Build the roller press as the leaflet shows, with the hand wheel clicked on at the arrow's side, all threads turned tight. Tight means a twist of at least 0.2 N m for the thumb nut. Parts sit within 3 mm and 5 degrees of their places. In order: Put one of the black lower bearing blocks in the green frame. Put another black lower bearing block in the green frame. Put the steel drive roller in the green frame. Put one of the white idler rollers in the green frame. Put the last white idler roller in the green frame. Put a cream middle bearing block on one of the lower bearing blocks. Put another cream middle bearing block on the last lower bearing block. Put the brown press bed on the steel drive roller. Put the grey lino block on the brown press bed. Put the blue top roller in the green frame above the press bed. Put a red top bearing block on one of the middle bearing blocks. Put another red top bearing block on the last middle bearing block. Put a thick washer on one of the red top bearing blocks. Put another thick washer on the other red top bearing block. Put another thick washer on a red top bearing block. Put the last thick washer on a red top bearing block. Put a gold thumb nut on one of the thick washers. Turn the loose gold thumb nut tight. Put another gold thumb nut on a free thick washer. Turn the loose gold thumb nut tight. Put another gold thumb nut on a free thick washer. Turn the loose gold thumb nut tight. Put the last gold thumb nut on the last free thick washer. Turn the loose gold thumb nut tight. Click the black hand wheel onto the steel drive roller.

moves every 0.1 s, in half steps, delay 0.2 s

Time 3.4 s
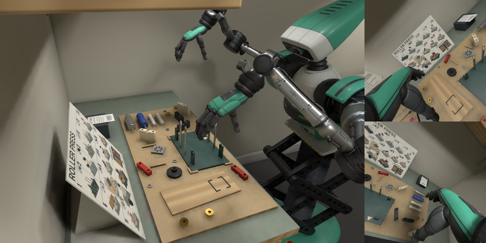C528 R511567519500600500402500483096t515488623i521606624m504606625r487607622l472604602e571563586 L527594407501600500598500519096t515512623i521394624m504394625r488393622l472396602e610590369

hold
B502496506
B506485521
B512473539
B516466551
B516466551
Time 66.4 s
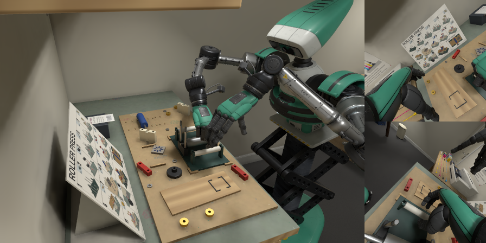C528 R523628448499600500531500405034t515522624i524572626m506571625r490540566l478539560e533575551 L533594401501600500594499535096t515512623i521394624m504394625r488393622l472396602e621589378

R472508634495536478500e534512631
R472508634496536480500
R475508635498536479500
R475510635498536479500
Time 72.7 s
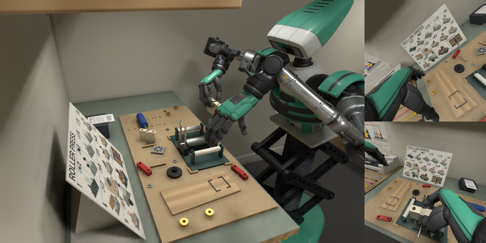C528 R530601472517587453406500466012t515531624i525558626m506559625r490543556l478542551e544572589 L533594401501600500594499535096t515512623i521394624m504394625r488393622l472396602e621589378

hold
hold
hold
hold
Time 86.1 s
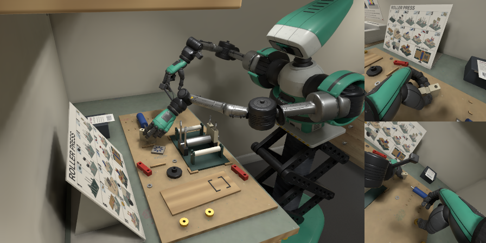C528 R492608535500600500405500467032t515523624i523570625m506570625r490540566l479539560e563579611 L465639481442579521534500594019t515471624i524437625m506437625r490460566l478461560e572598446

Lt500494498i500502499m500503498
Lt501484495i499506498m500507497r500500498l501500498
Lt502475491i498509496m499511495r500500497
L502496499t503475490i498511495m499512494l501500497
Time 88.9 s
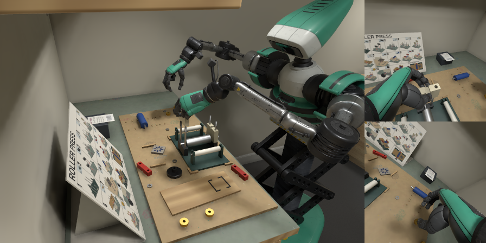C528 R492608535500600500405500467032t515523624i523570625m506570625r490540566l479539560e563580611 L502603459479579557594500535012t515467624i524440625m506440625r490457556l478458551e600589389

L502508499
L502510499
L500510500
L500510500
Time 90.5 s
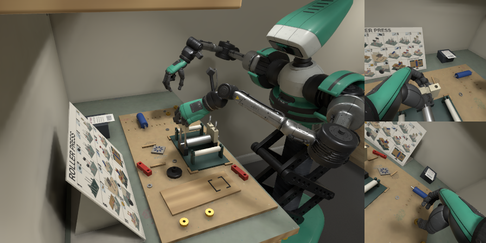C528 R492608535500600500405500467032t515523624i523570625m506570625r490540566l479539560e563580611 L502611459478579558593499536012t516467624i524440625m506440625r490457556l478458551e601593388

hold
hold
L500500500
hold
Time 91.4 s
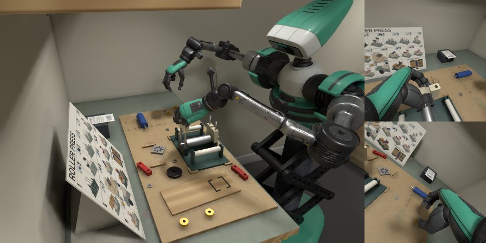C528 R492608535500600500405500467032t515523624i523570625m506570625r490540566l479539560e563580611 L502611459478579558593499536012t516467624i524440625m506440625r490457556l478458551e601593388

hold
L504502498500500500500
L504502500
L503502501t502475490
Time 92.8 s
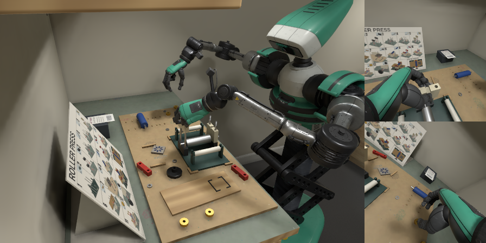C528 R492608535500600500405500467032t515523624i523570625m506570625r490540566l479539560e563580611 L502611459479578558593499535012t516467624i524440625m506440625r490457556l478458551e601593388

hold
L501506497
hold
hold
L501516497t501476490i497514495
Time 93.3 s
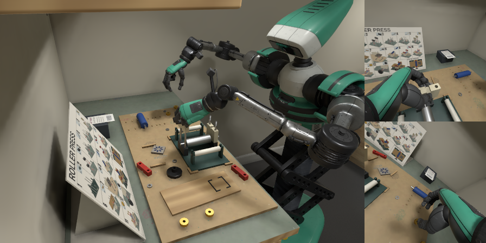C528 R492608535500600500405500467032t515523624i523570625m506570625r490540566l479539560e563580611 L502611459479578559594499535012t517467624i524440625m506440625r490457556l478458551e601594388

L501528497
L501546497
L501564497i497513496
L499576498
L500576500
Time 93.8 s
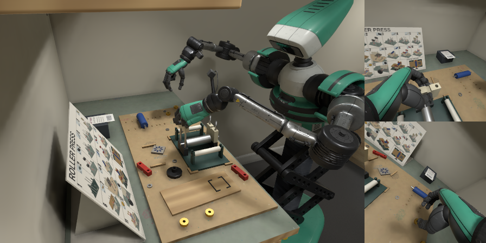C528 R493607535500600500405500467032t515523624i523570625m506570625r490540566l479539560e563579611 L502613459477578559594500535012t519467624i524440625m506440625r490457556l478458551e602595388

L500566500
L500554500
L498520501e502502499
L501512502t500476491i498513495
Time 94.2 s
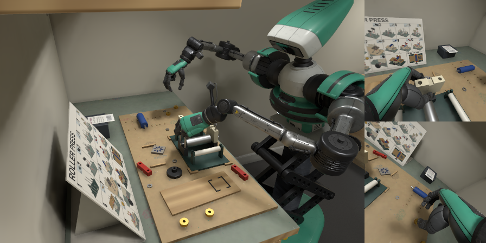C528 R493608535500600500405500467032t515523624i523570625m506570625r490540566l479539560e563580611 L503623458479578558594499535010t520466624i524439626m505442625r490457556l478458551e603600388

L498508501
hold
hold
L500500500
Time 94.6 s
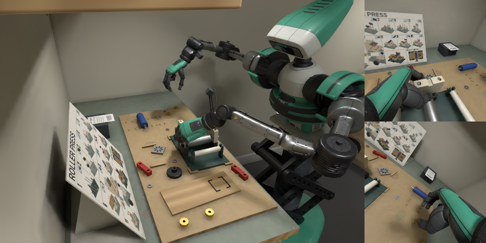C528 R492608535500600500405500467032t515523624i523570625m506570625r490540566l479539560e563580611 L502629458479578559593499536010t519467624i523440626m505442625r490457556l478458551e604601388

L500500500500500500500
L500500500503500501500
L500502500505500502500
L500506500505500502500
L500508500
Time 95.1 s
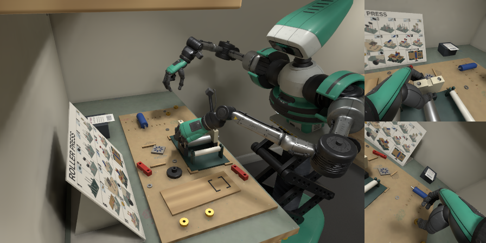C528 R492608535500600500405500467032t515523624i523570625m506570625r490540566l479539560e563580611 L502629459479578559593498536010t519467624i524440626m505442625r490457556l478458551e604601388

L500510500503500501500
L500510500t501476491i498514495
L500512500
L500512500
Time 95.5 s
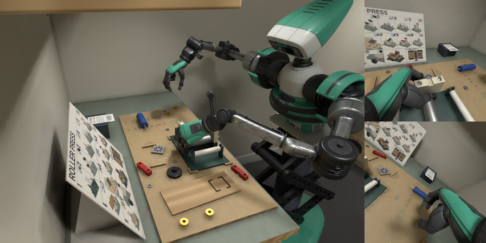C528 R492608535500600500405500467032t515523624i523570625m506570625r490540566l479539560e563580611 L502630459478575562593499536010t519467624i524439626m505443625r490457556l478458551e605602387

L498512501
L498510501
hold
hold
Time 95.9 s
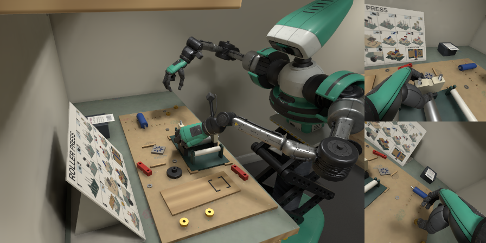C528 R492608535500600500405500467032t515523624i523570625m506570625r490540566l479539560e563580611 L502633458478575562593498536010t520467624i524440626m505443625r490457556l478458551e605604387

L500502500
hold
Lt501482493i498511496m500507496
Lt500494498i499504499m500502499
Lt500501500i500499500m500499500
Lt499501500i500499500m500499500
Lt499500500
Lt499501500i500499500m500499500
Lt499503500i500497500m500497500
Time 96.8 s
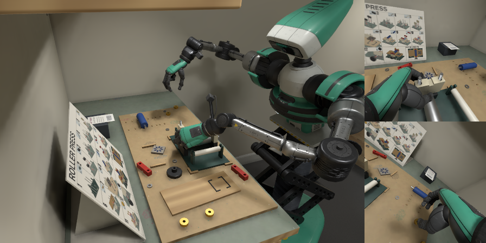C528 R492608535500600500405500467032t515523624i523570625m506570625r490540566l479539560e563580611 L502634458478575562593498536014t521468624i524438626m505441625r490457556l478458551e605604388

L500498500t499504500i500496500m500496500
Li500498500m500497499
L500498500t498503500
Lt498504500i500498500m500497500r500501501l500501501
Lt496504501m500497501r500501502
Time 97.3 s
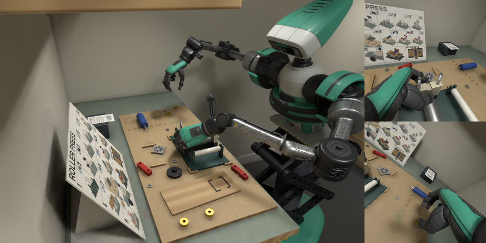C528 R492608535500600500405500467032t515523624i523570625m506570625r490540566l479539560e563580611 L502634458478575562593498536021t521471624i524434626m505437625r490457556l478458551e605604388

Lt494505501i499497500m501495501r500502506l500501504
L500498500t493506500m501496500r500501504l501503505
Lt493506500i500498500r500502507l501502506
Lt493505500r500501505l501501504
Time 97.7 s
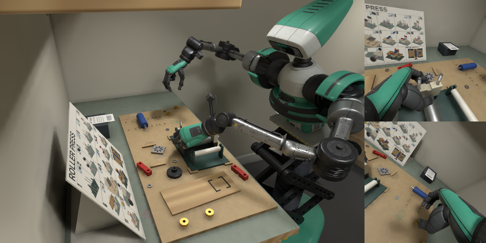C528 R492608535500600500405500467032t515523624i523570625m506570625r490540566l479539560e563580611 L502633459477575562593499536027t519475624i524432626m506433625r490459559l478459553e605604388

Lt494504500m500499500l500499503
Lt494504500r500500502l500500502
Lt494503500
hold
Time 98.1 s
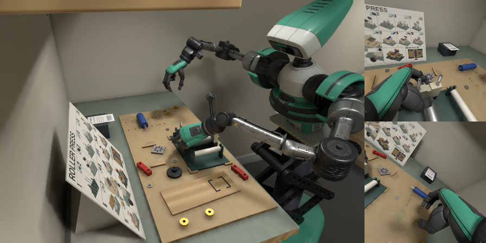C528 R492608535500600500405500467032t515523624i523570625m506570625r490540566l479539560e563580611 L502633459477575562593499536031t516477624i524430626m506431625r490460565l478461558e605604388

hold
L503490497t494504500i500499499m500499500
L505470491
L508450477t497503500
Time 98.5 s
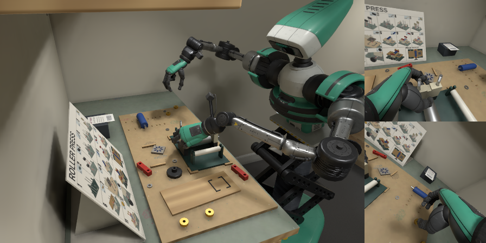C528 R492608535500600500405500467032t515523624i523570625m506570625r490540566l479539560e563580611 L502632459477575562593499536031t515477624i524430626m506431625r490460566l478461559e605604388

L512434467t504498500
L512412467t505496500e514456483
L508396479
L505406491
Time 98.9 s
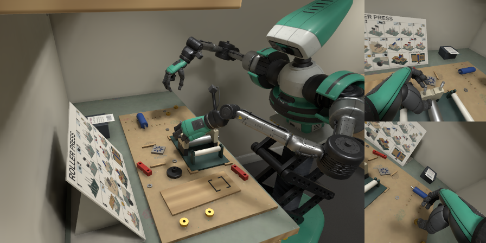C528 R492608535500600500405500467032t515523624i523570625m506570625r490540566l479539560e563580611 L504622453477575562593499536035t512480624i524430625m506430625r490460566l478461559e607600385

L502434499
L498464501
hold
hold
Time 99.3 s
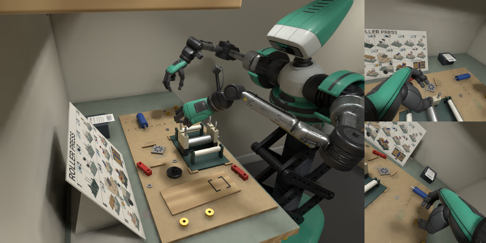C528 R492608535500600500405500467032t515523624i523570625m506570625r490540566l479539560e563579611 L505605452477575562593499536032t514477624i524429625m506430625r490460566l478461559e607592384

hold
Lt500501501i499498501
Lt500508502i498490503m499508496
Lt500521502i496478502m499519479
Lt501529499i496471499m500526460
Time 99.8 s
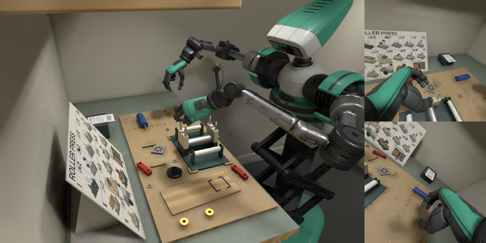C528 R492608535500600500405500467032t515523624i523570625m506570625r490540566l479539560e563580611 L505604452478575562593499536033t514477625i524428626m506430625r490460566l478461559e607592384

Lt501527497i495476496m501517458
Li495486496m501506474
Lt500508498m501502490
Lm500501495
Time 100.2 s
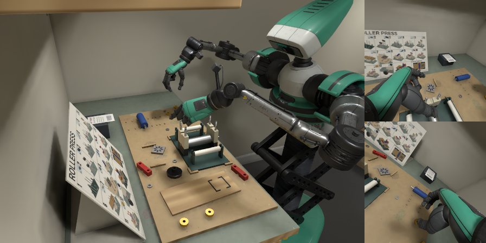C528 R492608535500600500405500467032t515523624i523570625m506570625r490540566l479539560e563580611 L505604452478575562593499536065t515507624i518398625m506456582r490460566l478461559e607592384

hold
Lt500497501i499501500
L504502494496510502500t500490501i499506500
L507508486493526503500t500485501i499511500
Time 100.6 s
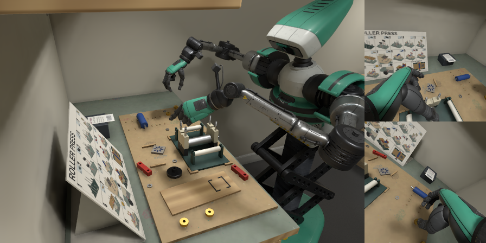C528 R492608535500600500405500467032t515523624i523570625m506570625r490540566l479539560e563580611 L505604452478575562593499536070t515512623i516398625m506457575r490460566l478461559e607592384

L511518476489546505500t500487499
L515526470485564506500t500490495i500508496
L517528464484574509500t500496497i500505495
L519528464482578510500t500496499i500503500
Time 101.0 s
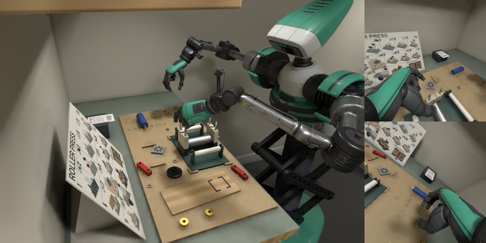C528 R492608535500600500405500467032t515523624i523570625m506570625r490540566l479539560e563579611 L507607448491579561599502513048t515497624i515409625m506457575r490460566l478461559e608593384

L520528465481578510500t501491502i501509501m500500498r500500498l501499499
L522528469481578510500t500500498i500500498m500499500r500500501l501500500
L522528469482578510500t500495502i501507498m500500499r500500499l500500499e455494532
L523528468482578508500t500488500i501512497m500500497r500499498l500500498
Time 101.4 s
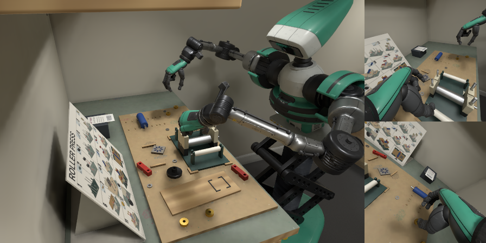C528 R492608535500600500405500467032t515523624i523570625m506570625r490540566l479539560e563580611 L512613440516586549591506459037t516489623i515417624m506457574r490460565l479461559e605597386

L523528466482576510500t500504499i500496499m500500501r500500501l500500501
L523528468486578513500t499506496
L525528467489578515500t500511497m500500502r500500502
L527530467494578518500t499504498
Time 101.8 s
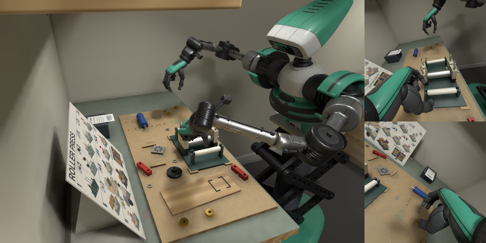C528 R492608535500600500405500467032t515523624i523570625m506570625r490540566l479539560e563580611 L518620433531592525556504417032t516486622i516421621m506457573r490460565l479461559e595596393

L526530465499576518500
L526530465502578519500t502501500e478490525
L527530462503578518500t500500499e484486518
L527530462505578517500t499500500e491470508
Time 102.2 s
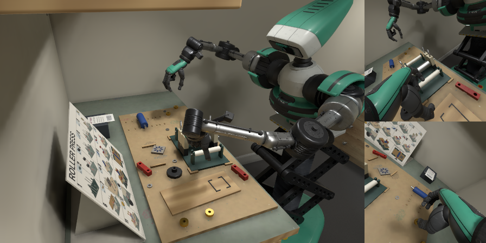C528 R492608535500600500405500467032t515523624i523570625m506570625r490540566l479539560e563580611 L522625426528596508510506401043t515493620i515413620m506457574r490460566l479461560e588595400

L528528464506576519500t499500500e498454496
L529528461506576519500e505450491
L531530461506576519500e510460487
L529530461506576519500e514474483
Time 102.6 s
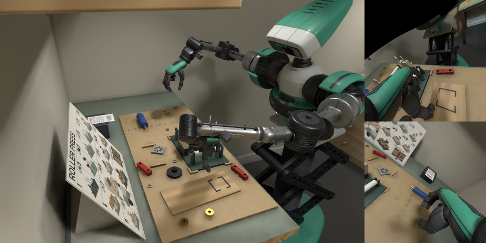C528 R492608535500600500405500467032t515523624i523570625m506570625r490540566l479539560e563580611 L528632418515599499450507414043t515493619i515413620m506457574r490460566l479461560e587589402

L525526466506566515500e516486482
L518518475505550511500e515492485
L511512485502530506500
L504502494502514504500
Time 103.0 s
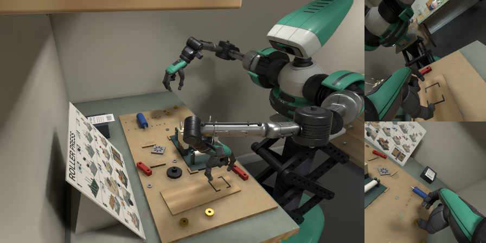C528 R492608535500600500405500467032t515523624i523570625m506570625r490540566l479539560e563579611 L533637411503600499416502445043t515493620i515413620m506457574r490460566l479461560e590583398

hold
hold
hold
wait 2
L501500502
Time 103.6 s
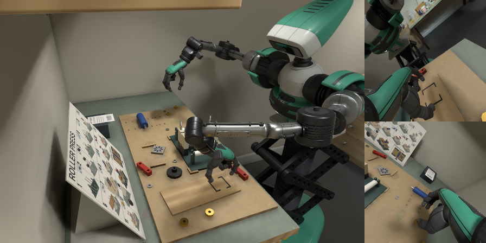C528 R492608535500600500405500467032t515523624i523570625m506570625r490540566l479539560e563579611 L534639409500600500410500457043t515493620i515413620m506457574r490460566l479461560e591583397

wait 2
L500502500
L498512501499500498500
L497522499
L497528499
L499524498
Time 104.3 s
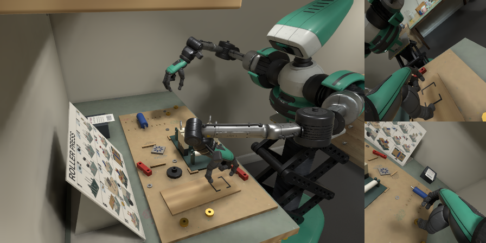C528 R492608535500600500405500467032t515523624i523570625m506570625r490540566l479539560e563579611 L534640410501600500410501457043t515493620i515413620m506457574r490460566l479461560e590584397

L500514500
hold
hold
hold
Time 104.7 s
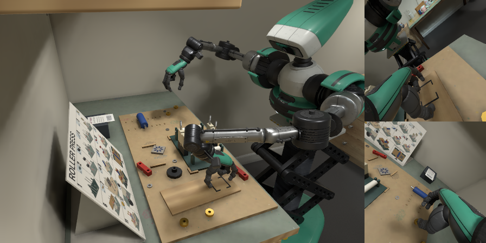C528 R492608535500600500405500467032t515523624i523570625m506570625r490540566l479539560e563579611 L534645409501600500410501457043t515493620i515413620m506457574r490460566l479461560e590586398

L500502500
L500504500
L500506500
L500506500
hold
L502504499
